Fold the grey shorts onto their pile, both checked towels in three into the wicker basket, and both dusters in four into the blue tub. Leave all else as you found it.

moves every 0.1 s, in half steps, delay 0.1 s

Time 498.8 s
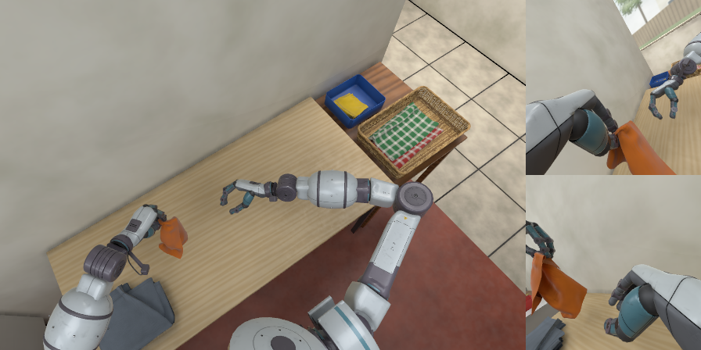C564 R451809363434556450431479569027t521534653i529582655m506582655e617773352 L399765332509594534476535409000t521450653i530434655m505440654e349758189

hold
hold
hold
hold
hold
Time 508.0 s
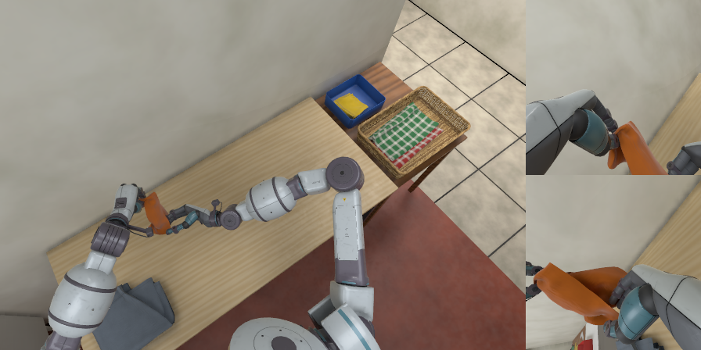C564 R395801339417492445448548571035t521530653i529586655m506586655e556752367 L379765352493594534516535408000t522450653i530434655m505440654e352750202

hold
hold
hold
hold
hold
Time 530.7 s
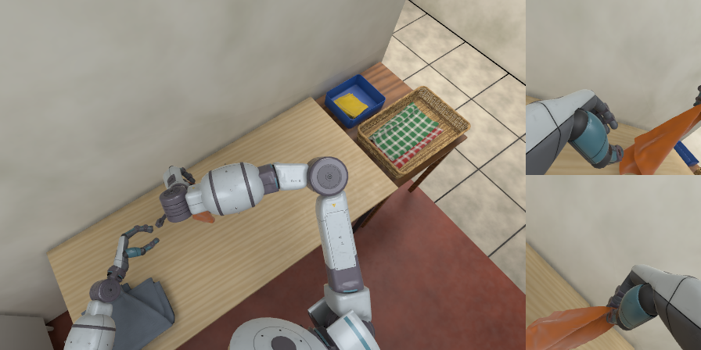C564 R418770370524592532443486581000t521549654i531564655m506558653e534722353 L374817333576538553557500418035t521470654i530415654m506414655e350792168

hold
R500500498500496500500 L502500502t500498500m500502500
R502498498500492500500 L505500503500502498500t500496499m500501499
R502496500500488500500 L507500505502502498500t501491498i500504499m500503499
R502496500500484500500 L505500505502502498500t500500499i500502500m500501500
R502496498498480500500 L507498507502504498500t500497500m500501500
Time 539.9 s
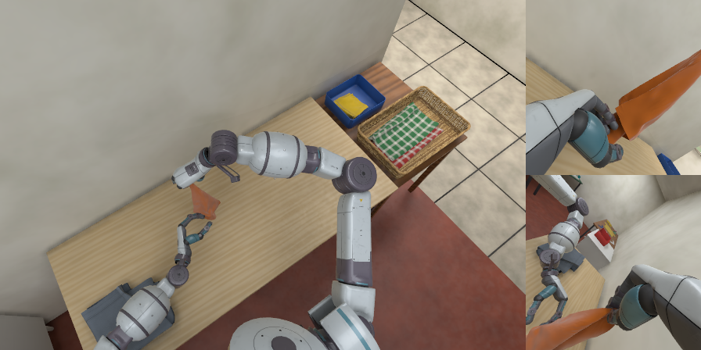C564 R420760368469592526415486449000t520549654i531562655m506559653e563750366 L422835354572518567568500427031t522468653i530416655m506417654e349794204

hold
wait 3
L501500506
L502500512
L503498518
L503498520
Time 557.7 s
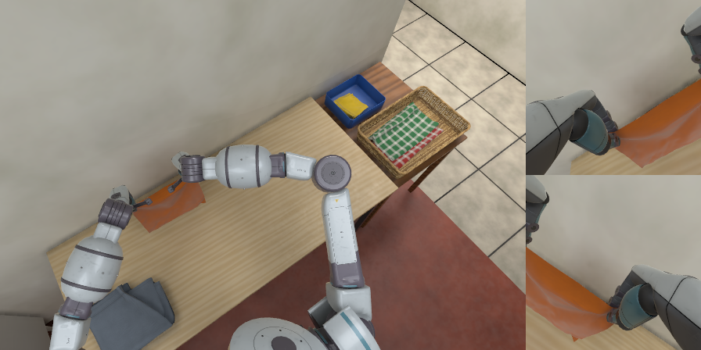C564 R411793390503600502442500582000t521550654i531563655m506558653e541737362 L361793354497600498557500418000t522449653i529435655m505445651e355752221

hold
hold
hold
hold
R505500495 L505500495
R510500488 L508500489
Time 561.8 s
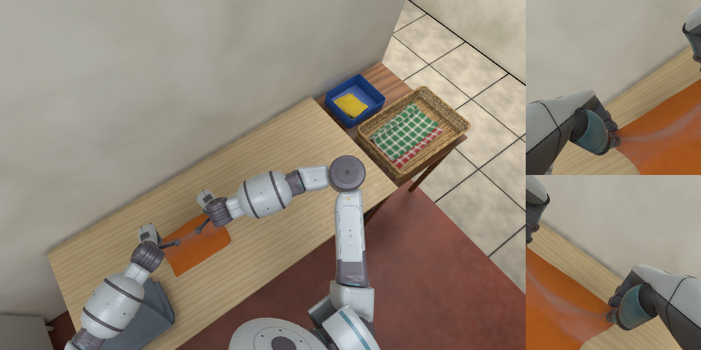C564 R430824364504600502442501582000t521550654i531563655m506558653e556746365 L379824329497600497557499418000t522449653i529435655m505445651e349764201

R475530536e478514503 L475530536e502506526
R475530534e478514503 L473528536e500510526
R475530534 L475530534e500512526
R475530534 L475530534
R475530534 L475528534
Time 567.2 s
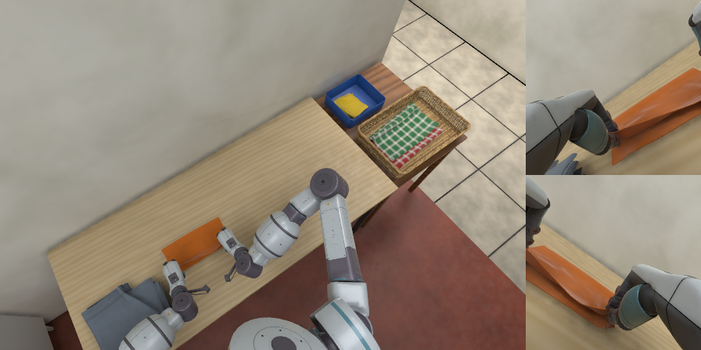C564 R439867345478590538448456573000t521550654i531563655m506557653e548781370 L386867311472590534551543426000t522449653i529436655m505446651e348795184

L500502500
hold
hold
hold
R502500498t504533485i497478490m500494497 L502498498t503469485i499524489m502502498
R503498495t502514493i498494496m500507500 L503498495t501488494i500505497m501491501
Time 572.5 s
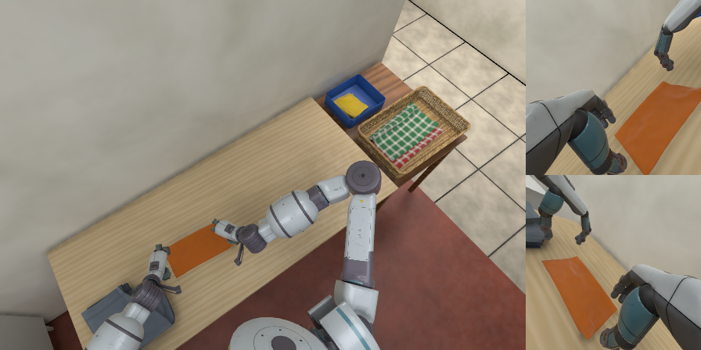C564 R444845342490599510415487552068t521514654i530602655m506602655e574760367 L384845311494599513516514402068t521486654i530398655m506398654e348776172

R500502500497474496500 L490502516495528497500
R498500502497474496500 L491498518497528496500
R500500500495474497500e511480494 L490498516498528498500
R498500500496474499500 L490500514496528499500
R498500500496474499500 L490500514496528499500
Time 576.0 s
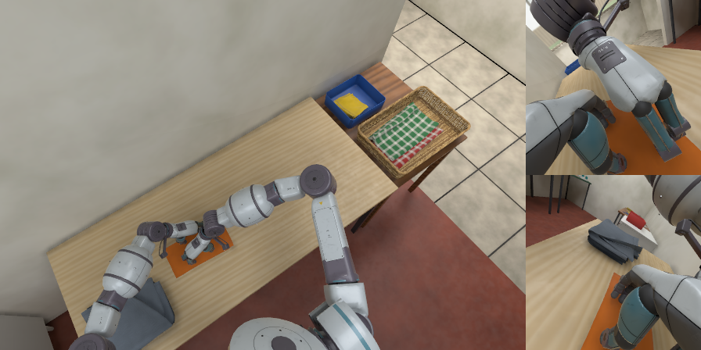C564 R414867326501600500413501450068t521514654i530602655m506602655e536769368 L403867345500600500413500450068t521486654i530398655m506398654e354786229

R498510502 L498510502
R498510500 L498512502
R498510500 L498510502e503500504
R500510500 L498510500e503498506
R500508502 L500508500
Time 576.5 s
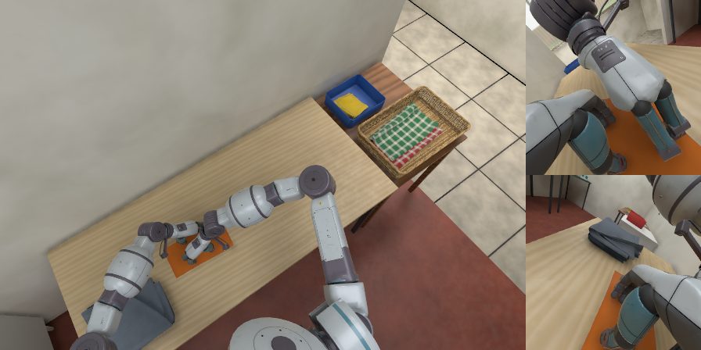C564 R414869326502600500413501450068t521514654i530602655m506602655e535771369 L403869345500600500413500450068t521486654i530398655m506398654e355788230

hold
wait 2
L498502500
hold
L498502500
L498502500
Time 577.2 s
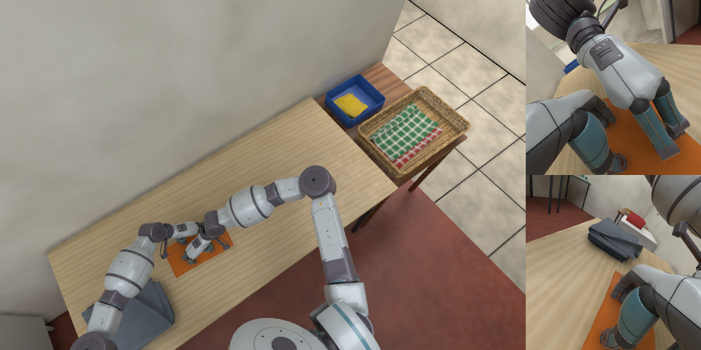C564 R414870326501600500413500450068t521514654i530602655m506602655e536772369 L403871345500600500413500450068t521486654i530398655m506398654e355788230

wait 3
L498506502
Ri500501500 L498508502
hold
hold
L500508500t500501499i500501500
hold
Rt500502500i500498500m500498500 L498508500t500496500i500502500m500502500
Rt500505500i500495500m500495500 Lt500494500i500505500m500505500
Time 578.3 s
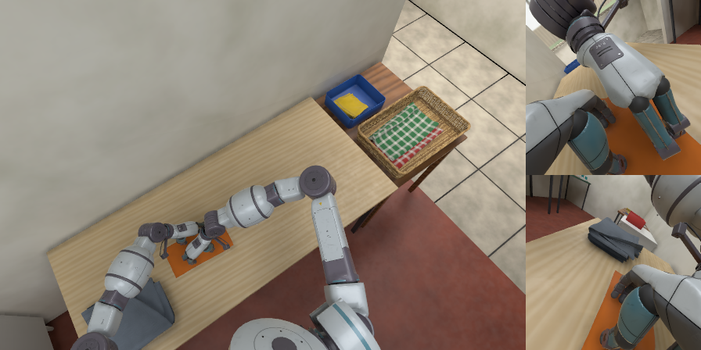C564 R414870326501600500413500450068t521514653i530602654m506602655e536771369 L403871345500600500413500450069t521487653i530398654m506398654e355788230

hold
Rt500504500i500495500m500495500 Lt500495500i500505500m500505500
Rt500504500i500495500m500495500 Lt500496500i500505500m500505500
Ri500495500m500495500 Lt500496500i500505500m500505500
Rt500504500i500495500m500495500 Lt500496500i500505500m500505500
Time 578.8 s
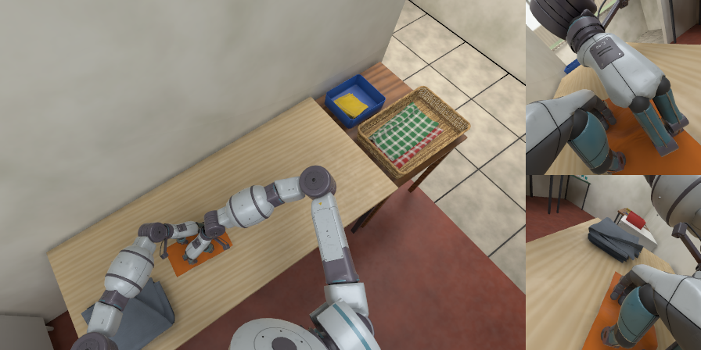C564 R414870326501600500413500450057t521520654i530597655m506596654e536771369 L403871345500600500414500450057t521481653i530402654m506405654e355789230

Rt500504500i500495500m500495500 Lt500496500i500505500m500505500
Rt500504500i500495500m500495500 Lt500496500i500505500m500505500
Rt500504500i500495500m500495500 Lt500496500i500505500m500505500
Rt500505500i500495500m500495500 Lt500496500i500505500m500505500
Rt500505500i500495500m500495500 Lt500496500i500505500m500505500
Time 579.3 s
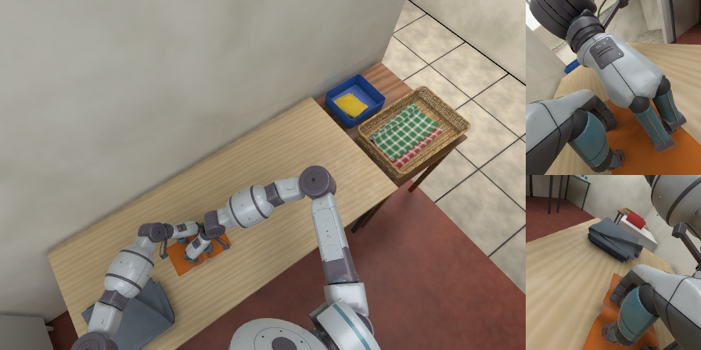C564 R414870326501600500413501450045t521524654i530591655m506589655e536771369 L403871345500600500414500450046t521477653i530408654m506413654e355788230

Rt500505500i500495500m500495500 Lt500496500i500505500m500505500
Rt500506500i500495500m500495500 Lt500496500i500505500m500505500
Rt500506500i500495500m500495500 Lt500495500i500505500m500505500
Rt500506500i500495500m500495500 Lt500495500i500505500m500505500
Rt500506500i500495500m500494500 Lt500495500i500505500m500505500
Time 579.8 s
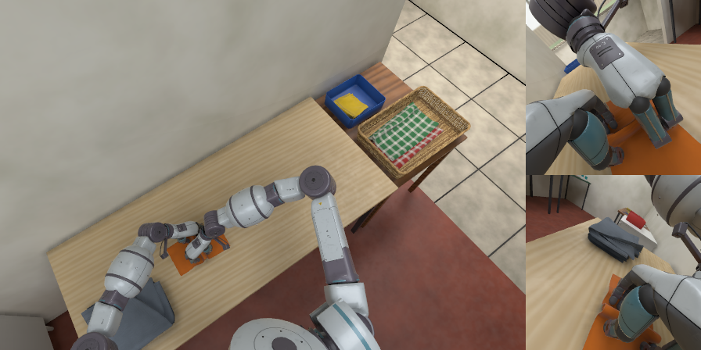C564 R414870326501600500413501450030t521532654i530584655m506581655e536771369 L403871345500600500414500450035t521472653i530414654m506420655e355788230

Rt500506500i500495500m500494500 Lt500495500i500504500m500505500
Rt500507499i500495500m500494499 Lt500495500i500505500m500505500
Rt500507499i500495500m500494499 Lt500494500i500504500m500506500
Rt500506500i500495500m500495500 Lt500494500i500504500m500506500
Ri500495500m500496500 Lt500494500i500504500m500506500
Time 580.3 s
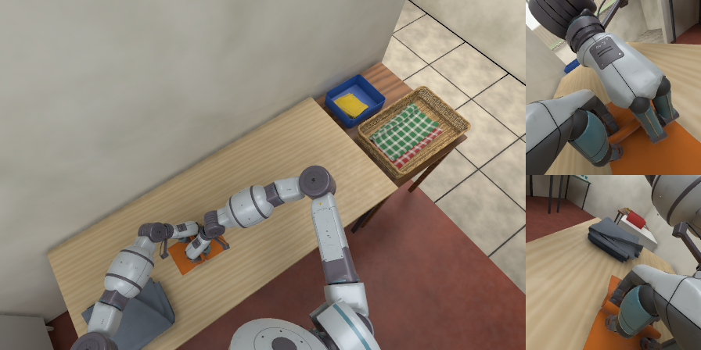C564 R414870326501600500413501450013t521541653i530577655m506572654e535771368 L402871345500600500414500450021t521466654i530421654m506428655e355788230

Rt500504500i500495500m500495500 Lt500494499i500504500m500506499
Rt500506500i500495500m500495500 Lt500493499i500504500m500506499
Rt500506500i500494500m500495500 Li500504500m500506499
Rt501507500i500494500m500494500 Lt500495500i500504500m500505500
Rt500503499i500493499m500494499 Lt500496500i500505500m500504500
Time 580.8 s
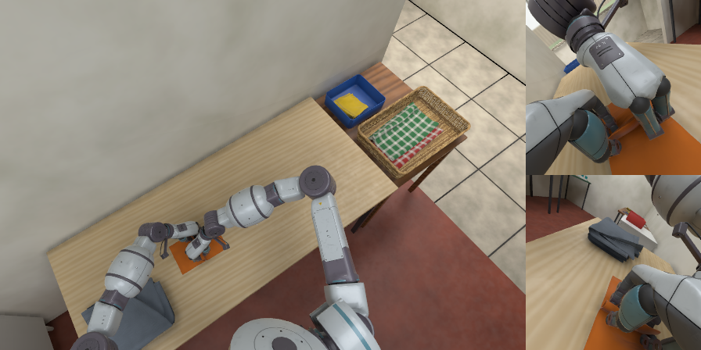C564 R414870326501600500413501450003t521546654i530571656m506567655e535771368 L403871345500600500413500450006t521458653i530427654m506437654e355788230

Ri500491499m500497499 Lt500495500i500505500
Rt501508498i500496498m500497498 Lt500494500i500505500
Rt502521494i500489495m501493496 Lt500493500i500506500
Rt504534487i499481491m501489494 Lt501485495i500510496m500505497
Rt506542481i499474488m502485492 Lt503471489i499519492m501510495
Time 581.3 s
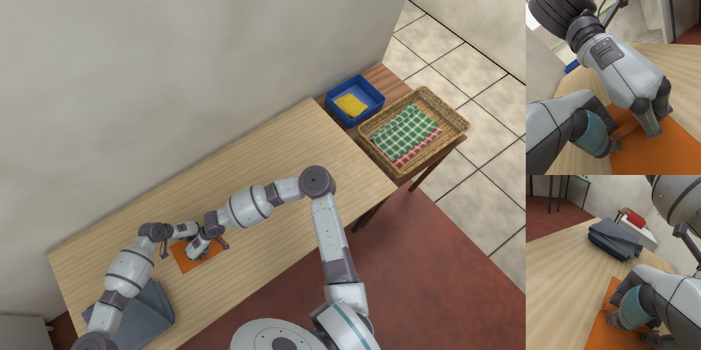C564 R414870326501600500413501450000t520546654i530568655m505566656e535771368 L403871345500600500414500450002t521456655i530431656m506438655e355788230

Lt505460482i499526488m502514493
hold
Li500524489m499514492
hold
hold
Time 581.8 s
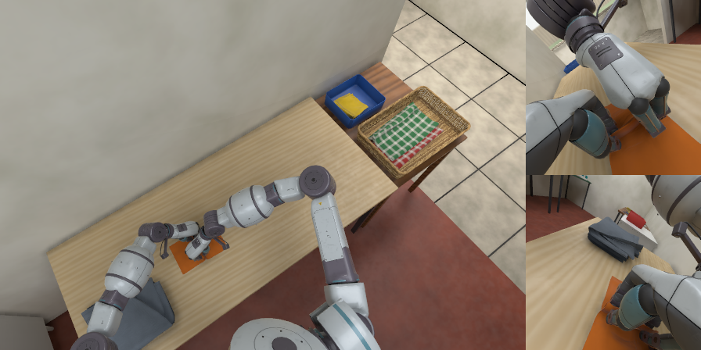C564 R414869326501600500413501450000t521547654i528567655m509566656e535771368 L403871345500600500413500450000t521455654i529434655m505438655e355788230

hold
hold
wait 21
R502500498 L498500500
R502490498 L498490500
R500476498e508484501 L498474502
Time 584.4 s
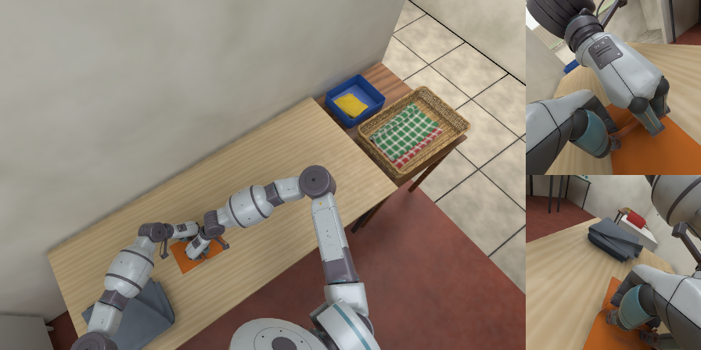C564 R414869326501600500413501450000t521547654i528567655m509566656e535771368 L403870345500600500413500450000t522454654i528434655m503439655e355788230

R500462498e506478501 L498460502e498478498
R502454498500498502500e510476498 L500454500e497474494
R502452500e512478500 L500450500502498500500e497474494
R502458500500498500500e510482498 L500454500e497478492
R500458500e508484499 L498454502500498498500e497478492
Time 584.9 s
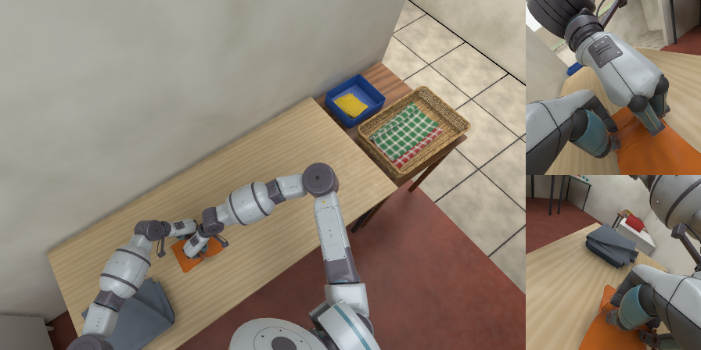C564 R414859326500600501414501449000t521547654i528567655m509566656e538766368 L403860345500600500414500449000t522454654i528434655m503439654e354783229

R498454502500496500500e508486501 L496452503500496500500
R502456502e510486498 L498454500500496500500
R500454502498496500500e506480497 L498450502
R502456500e504484497 L498454500500498500500
R500456500500496498500e508484499 L498452500500496500500
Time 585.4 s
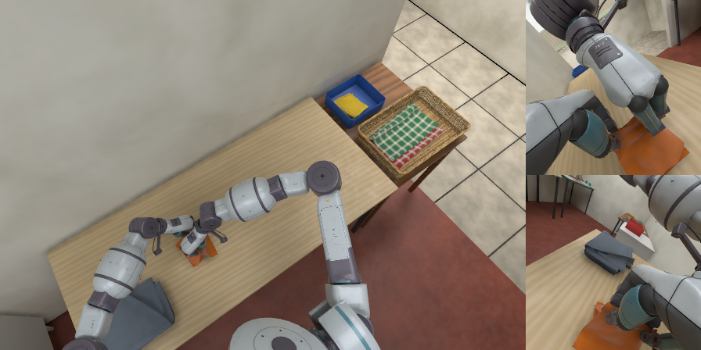C564 R414847327500600500415500447000t521547654i528567655m509566656e540761368 L402848345500600500415500447000t522454654i528434655m503439654e353777227

R502456500e504484497 L498454498
R500456500500498500500e504486497 L498454500500496500500
R500456500500498500500e504486497 L500454500
R500454500500496500500e504484497 L500452500500498500500
R502456502e506482497 L498454500500498500500
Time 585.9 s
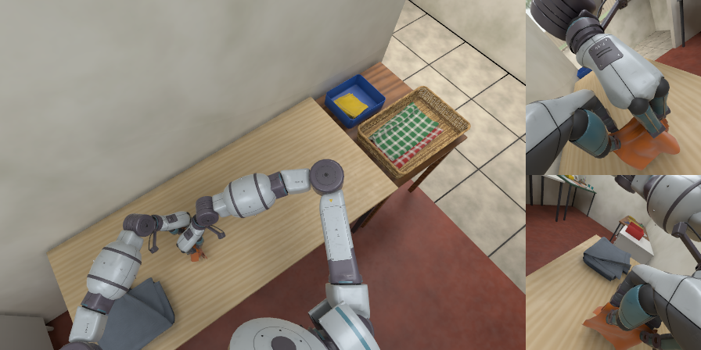C564 R414835327501600500417501444000t521547654i528567655m509566656e542757367 L402836345500600500417500444000t522454654i528434655m503439654e353771225

R502458502500498500500e506484497 L498458500
R500460502500498500500e506484497 L500460500500498500500
R500468500 L500464500500498500500
R500476500 L500474500
R500488500 L500488500
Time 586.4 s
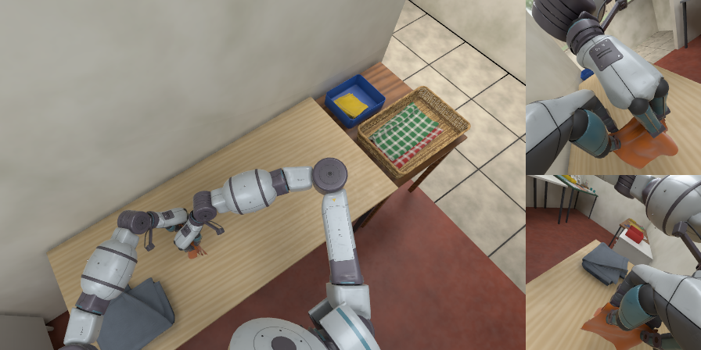C564 R414824327500600500418500443000t521547654i528567655m509566656e543753367 L402825345500600500418500443000t522454654i528434655m503439654e353766224

hold
hold
hold
L500500500500498500500
hold
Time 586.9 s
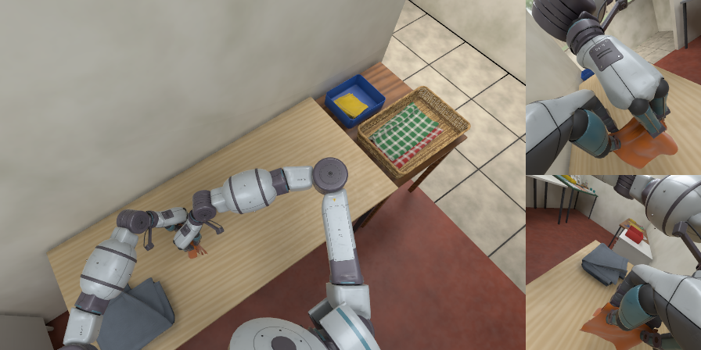C564 R414823327500600500418501443000t521547654i528567655m509566656e543752367 L402824345500600500418500443000t522454654i528434655m503439654e353765224

R500500500500498500500
hold
hold
hold
hold
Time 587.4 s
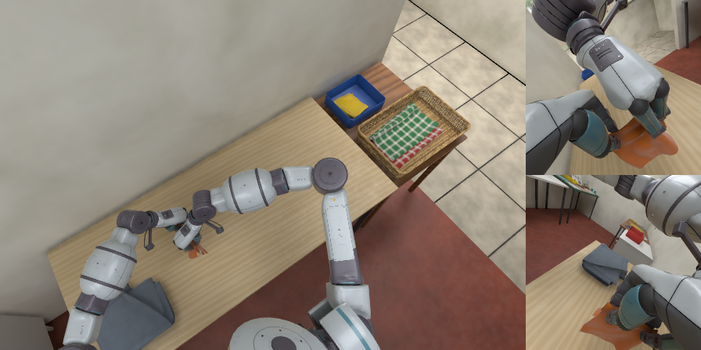C564 R414823327500600500418500442000t521547654i528567655m509566656e543753367 L402824345500600500418500442000t521454654i528434655m503439654e353765224

hold
hold
hold
B500499500
B500498500
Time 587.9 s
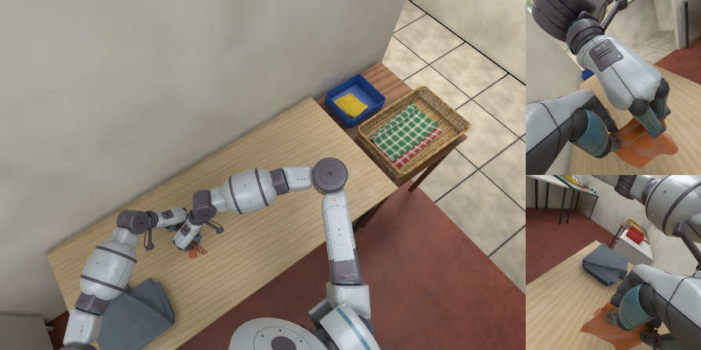C564 R414823327500600500418500442000t521547654i528567655m509566656e543753367 L402824345500600500418500442000t521454654i528434655m503439654e353765224

B500496500
B500494500
B501493500
B501492500
B501490500
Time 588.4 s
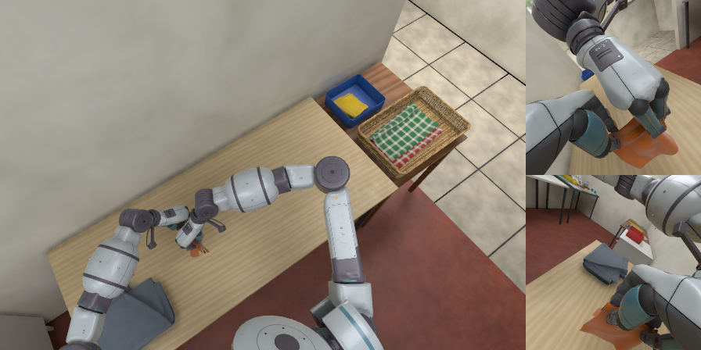C564 R416823329500600500418501442000t521547654i528567655m509566656e545753368 L404824347500600500418500442000t521454654i528434655m503439654e355765225

L498500500 B500488500
B501487500
B501486500
B501484500
B501483500
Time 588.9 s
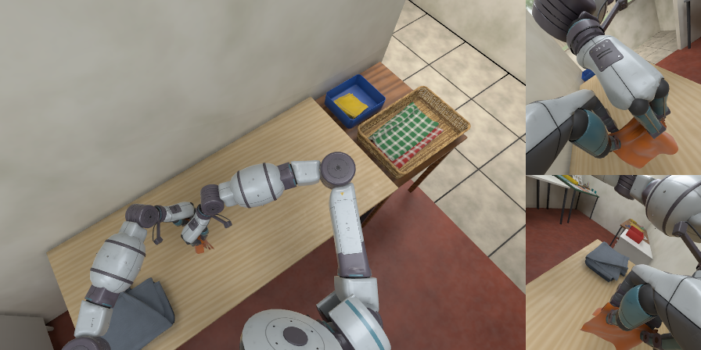C564 R422823333500600500418501442000t521547654i528567655m509566656e550753372 L409824351500600500418500442000t522454654i528434655m503439654e360765229

B501481500
B501480500
B501479500
B502478500
B502476500
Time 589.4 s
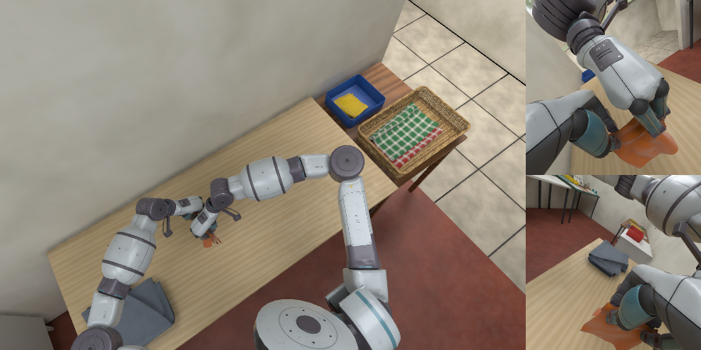C564 R430823339500600500418501442000t521547654i528567655m509566656e558753378 L417824357500600500418500442000t522454654i528434655m503439654e368765235

B502474501
B501473501
B501472500
B502472500
B502470500
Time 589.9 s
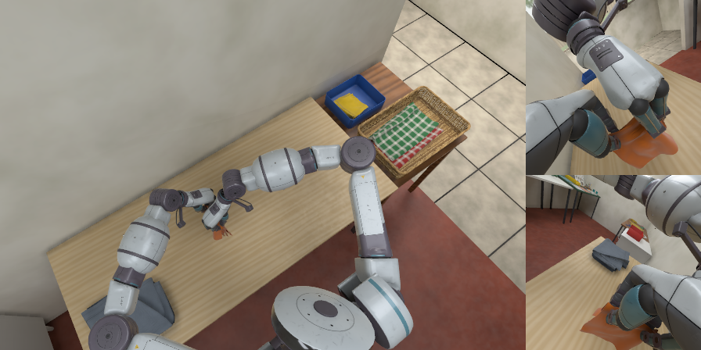C564 R441823348500600500418501442000t521547654i528567655m509566656e568753387 L428824366500600500418500442000t522454654i528434655m503439654e378765244

B502469500
B502468500
B502467500
B502466500
B502465500
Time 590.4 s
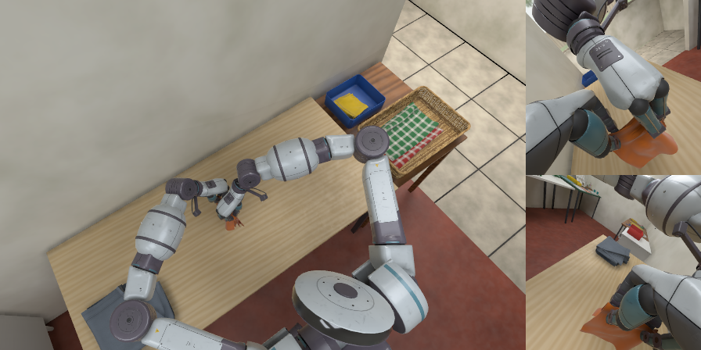C564 R454823359500600500418501442000t521547654i528567655m509566656e581753397 L441824377500600500418500442000t522454654i528434655m503439654e391765254

B502464500
B502464500
B503463500
B503462501
B503461501
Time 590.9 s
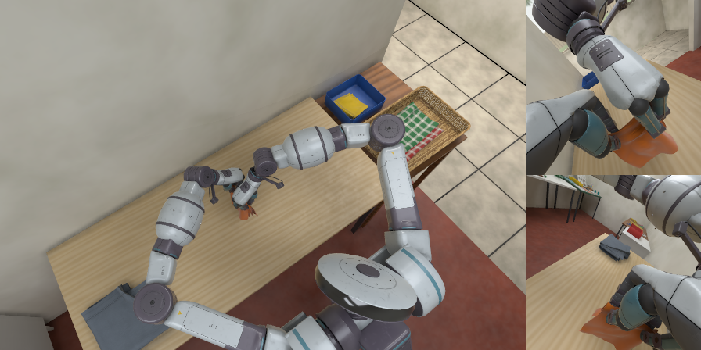C564 R469823371500600500418501442000t521547654i528567655m509566656e596753409 L456824389500600500418500442000t522454654i528434655m503439654e406765266

B502461500
B502460500
B502460500
B503459500
B503459500
